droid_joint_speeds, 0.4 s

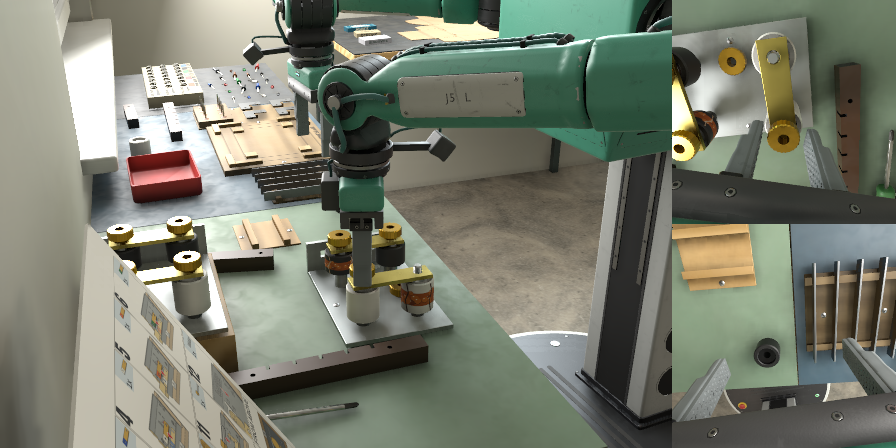R joints 92 40 -88 117 93 -92 77, 497 -135 121, 0 0 -100, 0 -100 0, 110. L joints 102 47 -106 105 95 -81 -147, 574 238 85, 1 0 -100, 39 92 0, 40. Torso joints 488. Base. Camera 879 964 504, -32 -85 -42, -93 37 -3

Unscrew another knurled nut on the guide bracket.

[0.00, 0.00, 0.00, 0.00, 0.00, 0.00, 0.00, 0.00, 0.02, -0.01, -0.03, -0.01, 0.02, 0.00, 1.64, 0.81, -0.001, 0.000, 0.000, 0.000]
